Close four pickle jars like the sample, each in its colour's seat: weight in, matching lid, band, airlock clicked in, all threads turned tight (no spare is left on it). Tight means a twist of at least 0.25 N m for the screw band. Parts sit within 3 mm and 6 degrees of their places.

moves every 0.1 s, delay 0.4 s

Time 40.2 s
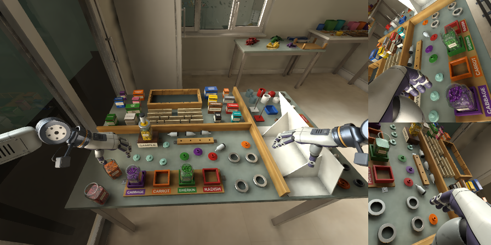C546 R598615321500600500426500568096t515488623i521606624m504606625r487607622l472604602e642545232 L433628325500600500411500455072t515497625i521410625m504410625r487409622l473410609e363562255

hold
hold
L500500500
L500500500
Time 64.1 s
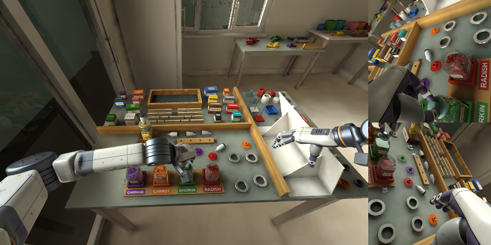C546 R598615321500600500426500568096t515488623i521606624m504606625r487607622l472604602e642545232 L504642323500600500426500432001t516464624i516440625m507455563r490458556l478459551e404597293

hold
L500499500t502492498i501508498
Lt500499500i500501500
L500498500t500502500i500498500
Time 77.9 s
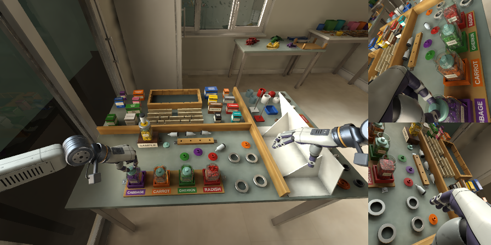C546 R598615321500600500426500568096t515488623i521606624m504606625r487607622l472604602e642545232 L447643321500600499415500447003t515467624i516444626m506455562r490458556l478458551e367573258

L500499500t501492498i501508497
L500498500t500499500i500501500
Lt500502500i500498500
Lt500504500i500496500
Lt500506500i499492499m500500502r500501502l500501501
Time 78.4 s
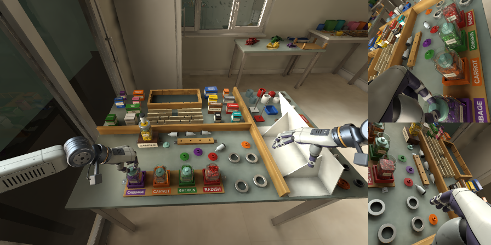C546 R598615321500600500426500568096t515488623i521606624m504606625r487607622l472604602e642545232 L447644321500600500415500447003t515467624i516444626m506455562r490458556l478458551e367574258

Li499492499m500503504r501503503l501503503
Lt500505500m500500506r500501506l500501504
Lt500505501i499494501m500502506r500501504l501501503
Lt501506501m500500507r500500503l500499504
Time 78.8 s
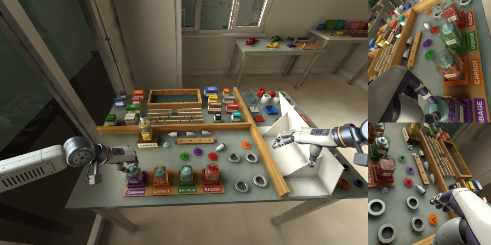C546 R598615321500600500426500568096t515488623i521606624m504606625r487607622l472604602e642545232 L447644321500600500415500447007t515470624i516440626m506455562r490458556l478458551e367573258

L502496503t501510501i499491501r500500502l501501504
L506487510500498500500t501511501i499490501m500499504r500500502l501501504e503497510
L513483522500495500500t500511501i499490501r500500502e507499520
L520489534500493500500t500499500i500499500r500500502
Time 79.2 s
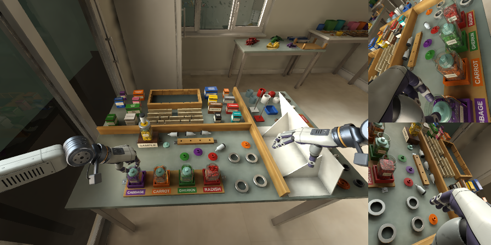C546 R598615321500600500426500568096t515488623i521606624m504606625r487607622l472604602e642545232 L447643322500600500416500446009t515471624i516437624m506457569r490460561l478460555e367573258

L525499542500492500500t499494500i500503500r500500502
L526507546500492501500i500504500
L525512546501492501500i500503500
L524515543501491500500t500498500
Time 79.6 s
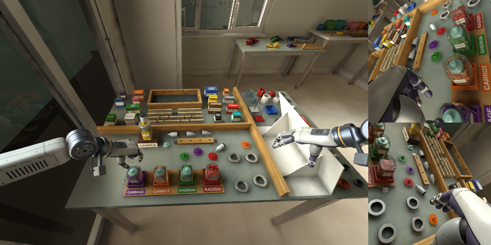C546 R598615321500600500426500568096t515488623i521606624m504606625r487607622l472604602e643545233 L450639327500600500418500443025t515482625i515427625m507457574r490460564l479461559e368573262

L524517542501491500500
L525519542501491500500
L524520542501492500500
L523520541500492500500e537512527
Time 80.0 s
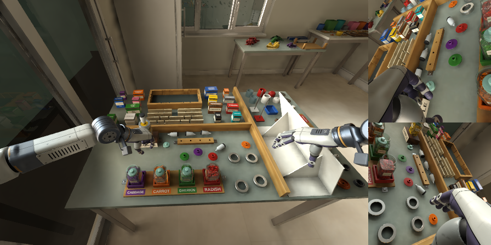C546 R598615321500600500426500568096t515488623i521606624m504606625r487607622l472604602e642545232 L460642345500600500425499434017t515476625i515431625m507457574r490460566l479461560e378579277

L520516536501493500500e533508523
L516512528501494500500
L510508517
L504503508501498500500
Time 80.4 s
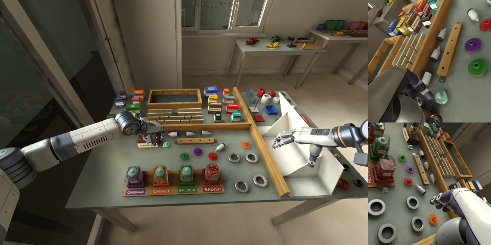C546 R598615321500600500426500568096t515488623i521606624m504606625r487607622l472604602e642545232 L471650364500600499434499425016t515475625i515431625m507457574r490460566l479461560e395587292

hold
hold
hold
L500512500
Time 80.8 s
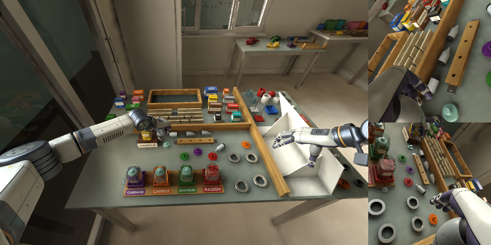C546 R598615321500600500426500568096t515488623i521606624m504606625r487607622l472604602e642545232 L476654372500600500438500421016t515475625i515431625m507457574r490460566l479461560e402589297

L500523500
L500531499
L499531500t500495500i500505500
L499527499
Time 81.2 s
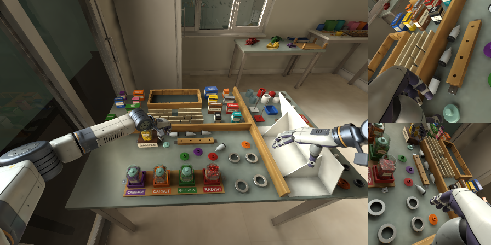C546 R598615321500600500426500568096t515488623i521606624m504606625r487607622l472604602e642545232 L476654373500600500439500421016t515475625i515431625m507457574r490460566l479461560e403589297

L500518500500500500500t500495500i500505500
L500509500t500495500i500505500
Lt500495500i501505500
Lt500495500i501506500
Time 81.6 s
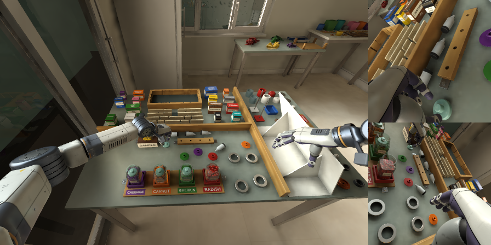C546 R598615321500600500426500568096t515488623i521606624m504606625r487607622l472604602e642545232 L476666373500600500439500421012t515473625i515433626m507457574r490460566l479461560e406594296

Lt500499499i500502499
Lt501493497i501508497m500500499r500500499l500499499
Lt501486495i502513495m500500497r500500497l500500497
Lt502483494i503516494l501500497
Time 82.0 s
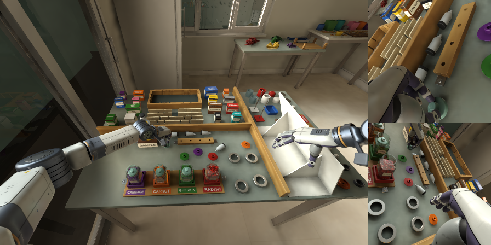C546 R598615321500600500426500568096t515488623i521606624m504606625r487607622l472604602e642545232 L476669373500600500439500421004t515467625i516439626m507457574r490460566l479461560e408596296

L504493497m500500497r500500497l501500497
L511482492m500500497r500500497l501499497
L520472484m500500497
L530468475m500500497r500500497l500500498e496492503
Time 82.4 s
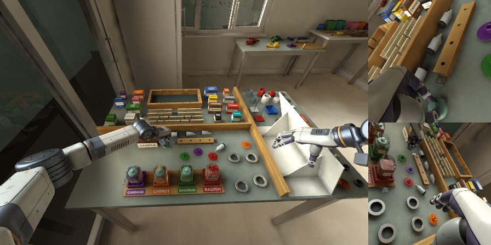C546 R598615321500600500426500568096t515488623i521606624m504606625r487607622l472604602e642545232 L476669372500600500439500421002t515466624i516441625m507456572r490460564l479461558e408596296

L537468469m500500497r500499497l500500498
L540470467
L539472467m500500497r500499498l500499498
L540473466
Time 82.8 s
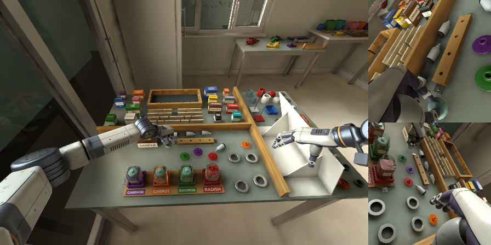C546 R598615321500600500426500568096t515488623i521606624m504606625r487607622l472604602e642545232 L481662368500600500439500421001t515465624i516441625m507456569r490460560l479460555e406595296

L541474465
L541476465m500499498r499499499l500499499
L541477466e526500511
L542477465e530499512
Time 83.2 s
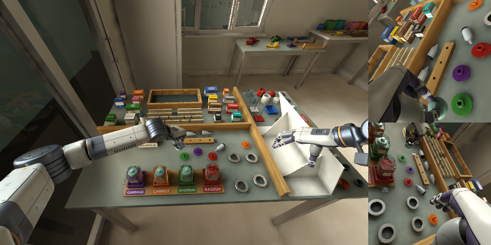C546 R598615321500600500426500568096t515488623i521606624m504606625r487607622l472604602e642545232 L497649355500600500439500421001t515465624i516441625m507456565r490459557l479460552e408594297

L542479465r500498499e533500512
L542482464
L537486469
L530491474
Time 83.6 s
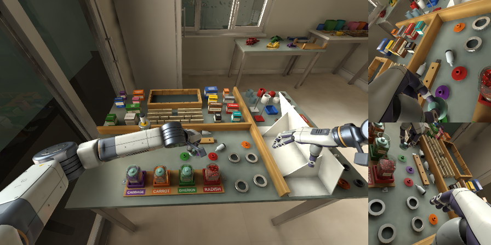C546 R598615321500600500426500568096t515488623i521606624m504606625r487607622l472604602e642545232 L513640341500600500439500421002t515465624i516441625m507455563r490459556l478459551e416595301

L519497483499500500500
hold
L502500499
hold
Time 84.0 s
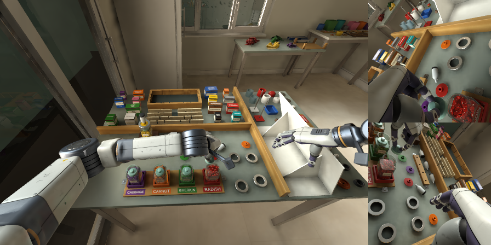C546 R598615321500600500426500568096t515488623i521606624m504606625r487607622l472604602e642545232 L529633328500600500439500421002t515465624i516441625m507455563r490457556l478459551e430595305

hold
L500509500
L499518500
L499522500
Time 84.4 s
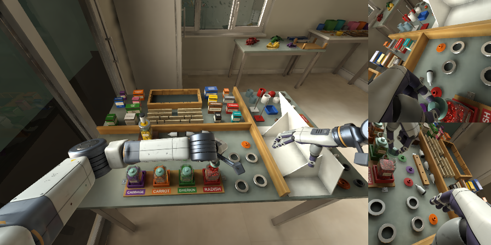C546 R598615321500600500426500568096t515488623i521606624m504606625r487607622l472604602e642545232 L533632325500600499439499421002t515465624i516441625m507455563r490457556l478459551e435596305

L499520500
L500518500
L500514500e498503497
L500508500
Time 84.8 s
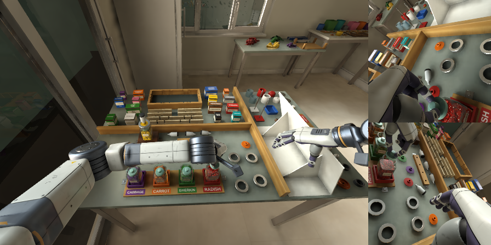C546 R598615321500600500426500568096t515488623i521606624m504606625r487607622l472604602e642545232 L533637325500600499439499421002t515465624i516441625m507455563r490457556l478459551e435598304

hold
hold
hold
L500499500t502489497i502512496
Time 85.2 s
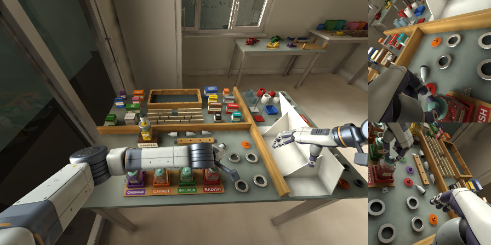C546 R598615321500600500426500568096t515488623i521606624m504606625r487607622l472604602e642545232 L533644325500600499439499421002t515465624i516441625m507455563r490457556l478459551e434601302

L500498500t500496499i500504499
Lt500501500i500499500
Lt500503500i500497500
Lt500503500i500497500
hold
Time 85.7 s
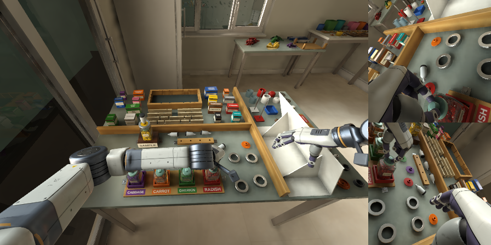C546 R598615321500600500426500568096t515488623i521606624m504606625r487607622l472604602e642545232 L533644325500600499439499421002t516465624i517441625m507455563r490457556l478459551e434601302

Lt500502500i499498500m500501503r500502502l500501501
Lt500502500i499498500m500501505r500502504l500500503
Lm500500502l500500503
L500498499t500503500m500500502l500500502
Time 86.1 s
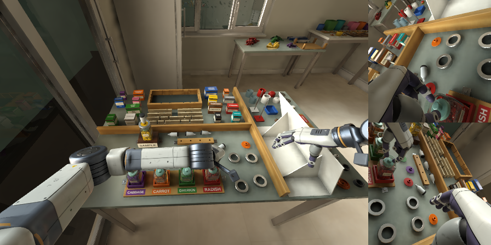C546 R598615321500600500426500568096t515488623i521606624m504606625r487607622l472604602e642545232 L532644325500600499439499421007t515468624i516438625m507455563r490457556l478459551e434601302

L500492499m500500502r500500501
L500487500m500500502r500500501
L500490500m500500502r500500502l501500501
Lm500501503l500500502
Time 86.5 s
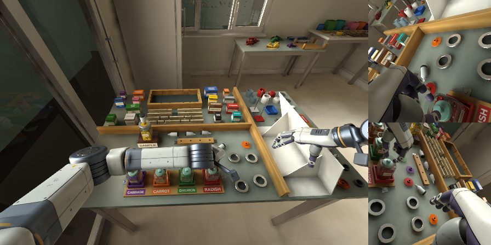C546 R598615321500600500426500568096t515488623i521606624m504606625r487607622l472604602e642545232 L532644325500600499439499421007t515469624i516436625m507456566r490459559l478459554e434601302

Lt500500501m499501504r500500502
Li500499500r500500502l500500502
Lr500500502
Lt500502501i500496501m500500503
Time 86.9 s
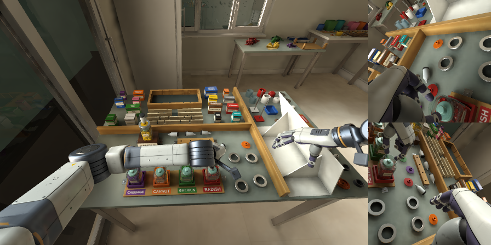C546 R598615321500600500426500568096t515488623i521606624m504606625r487607622l472604602e642545232 L532640325500600499439499421010t515471624i515435625m507456569r490459561l478459555e434600303

Lt500512502i500485503m499498517
Lt500527501i503473501m499481540r500500501l500501501
Lt500534498i506468498m498456548r500500502l501501502
Lt500529496i506476496m501446533l501501502
Lt500517497i505486497m501455513r500501501
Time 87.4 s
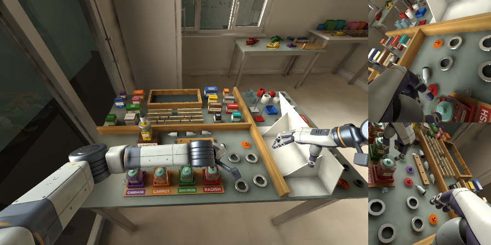C546 R598615321500600500426500568096t515488623i521606624m504606625r487607622l472604602e642545232 L532640325500600499439499421011t515472625i516434626m506457573r490459563l478459557e434600303

Lm502475501r500501501
Li502498500
Lt500498501i501503501m500502500
L494496506500501500500t500487501i500515501m500512500
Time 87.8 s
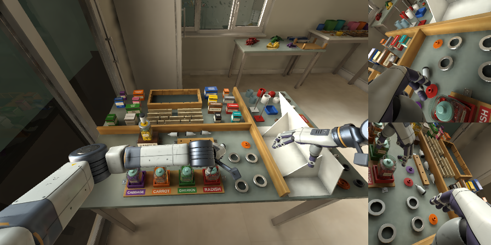C546 R598615321500600500426500568096t515488623i521606624m504606625r487607622l472604602e642545232 L533640325500600499439499421081t515505625i521400626m505419624r490459565l478460559e434600303

L485492515500502500500t500489501i500513501m500512500
L475490525501503500500t500487501i500509499m500511500
L467492531500504500500i500509499m500512500
L464498534500505500500t500495499i500511500m500512500
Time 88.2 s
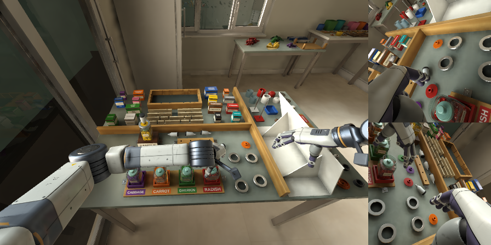C546 R598615321500600500426500568096t515488623i521606624m504606625r487607622l472604602e642545232 L533640325500600499439499421096t515512623i524395625m506395625r490460566l479461559e434600303

L463504535500505500500t500491499i500512500m500512500e468487497
L465512534500505500500t500490500i500512500m500512500e472489496
L466518533500505500500t500490500i500512500m500512500
L471527528500505499500t500489500i500505500m500505500
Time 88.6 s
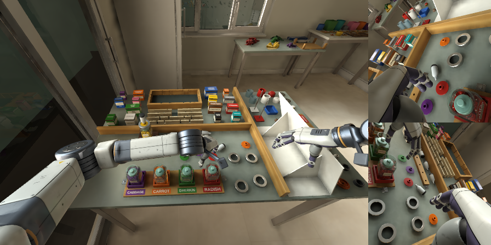C546 R598615321500600500426500568096t515488623i521606624m504606625r487607622l472604602e642545232 L524637333500600500436500423071t515497625i524411625m506411625r490460566l479461559e425596304

L476533523501505499500t500490500i500505500m500505500
L484533515500504500500t500494500i500501500m500501500
L490527510500503500500t500498499i500505499m500505499r500500499
L496517505t500496500i500502500m500501500r500499500
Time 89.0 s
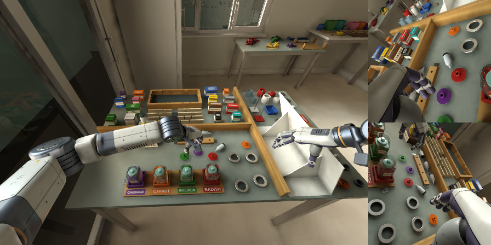C546 R598615321500600500426500568096t515488623i521606624m504606625r487607622l472604602e642545232 L510640347500600500430499428045t515487625i524426625m506427625r490460566l479461559e414591302

Lt501494499i500503500m500503499r500500499
L500501500t500499500i500499500m500499500r500500501
Lt500499500i500499500
hold
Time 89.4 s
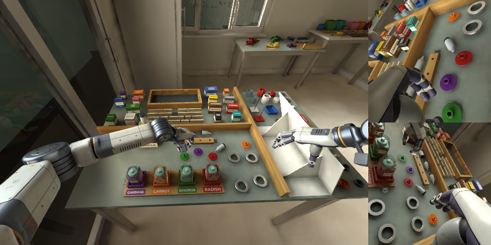C546 R598615321500600500426500568096t515488623i521606624m504606625r487607622l472604602e643545232 L502653354500600500426500433032t515478624i524431625m506431625r490460566l479461559e412594299

L500504500
L500514500
L500524499500500501500
L500530499
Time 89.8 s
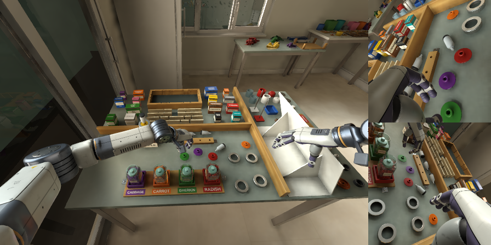C546 R598615321500600500426500568096t515488623i521606624m504606625r487607622l472604602e642545232 L502655354500600500426500433028t515475624i524432625m506432625r490460566l479461559e412595299

L500531499t500495500i500504500m500504500
L500525499e505508497
L499516500i500505500m500504500
L499507500t500496500i500505500m500504500
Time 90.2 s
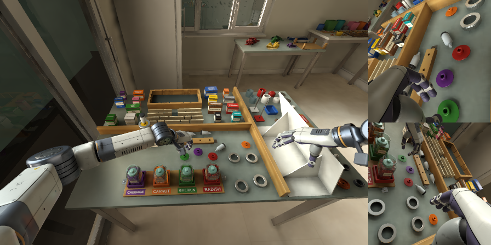C546 R598615321500600500426500568096t515488623i521606624m504606625r487607622l472604602e642545232 L502660354500600500426500433028t515474624i524432625m506432625r490460566l479461559e413597298

Li500505500m500504500
Lt500496500i500505500m500504500
L500501500t500496500i500505500m500504500
Lt500501500i500499500m500505500
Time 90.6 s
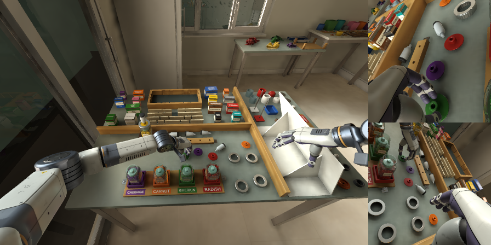C546 R598615321500600500426500568096t515488623i521606624m504606625r487607622l472604602e642545232 L501670354499600500426499433019t515470624i524436625m506435625r490460567l479461559e415600297

Lt500498499i500502499m500500499
Lt501491497i499505498m500502498r500500498l500500499
Lt501484495i499508498m500505497r500500497l500500497
Lt501482494i498509497m500507497l501500497
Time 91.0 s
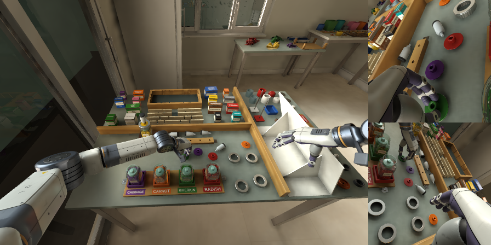C546 R598615321500600500426500568096t515488623i521606624m504606625r487607622l472604602e642545232 L502670354500600500426500433012t515468625i524441626m506440625r490460567l479461559e415600297

L500491500r500500497
L500477498m499507497r500500497l501499498
L501462495t502484495l500500498
L501453490r500500497l500500498
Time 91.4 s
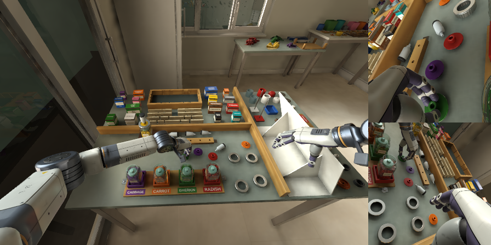C546 R598615321500600500426500568096t515488623i521606624m504606625r487607622l472604602e642545232 L501670354500600500426500433011t515466624i524441625m506440625r490460565l478460558e415601297

L502450484l500500498
L502450479r500499497l500499498e486482503
L502456472500500500500e487484502
L503459466e487487500
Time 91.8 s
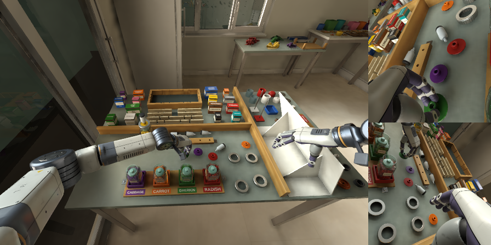C546 R598615321500600500426500568096t515488623i521606624m504606625r487607622l472604602e642545232 L501662353500600500426500433009t514465624i523442625m506440625r490460561l479460555e412598297

L503470460r500499498l500499498e490493498
L504478456e493498497
L503490460e495502496
L503498467r499499499
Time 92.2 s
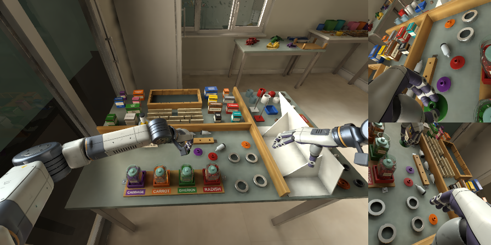C546 R598615321500600500426500568096t515488623i521606624m504606625r487607622l472604602e642545232 L502642345500600501426500433009t515465624i523442625m506440625r490459558l479459553e407591298

L502501481
L501501492
hold
hold
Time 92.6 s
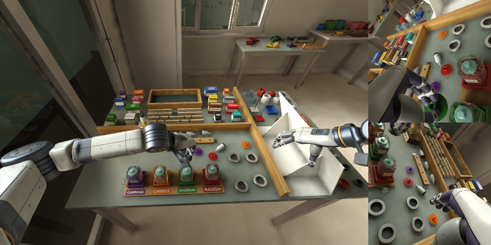C546 R598615321500600500426500568096t515488623i521606624m504606625r487607622l472604602e642545232 L504633328500600501426501433009t515465624i523442625m506440625r490458557l478458551e404590297

hold
L500510499
L500520499499500499500
L500524499
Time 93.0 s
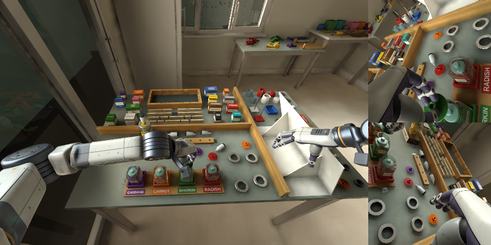C546 R598615321500600500426500568096t515488623i521606624m504606625r487607622l472604602e642545232 L504633323500600500426500433009t515465624i523442625m506440625r490458556l478458551e403591296

L500518500
L500510500
L500504500
hold
hold
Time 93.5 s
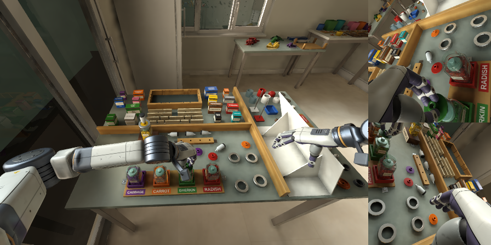C546 R598615321500600500426500568096t515488623i521606624m504606625r487607622l472604602e642545232 L504639323500600499426500433009t515465624i523442625m506440625r490458556l478458551e403594294

L500500500t502492498i499504499m500504499
L500499500t500501500i500501500m500501500
Lt500502500i500498500m500498500
Lt500504500i500496500m500496500
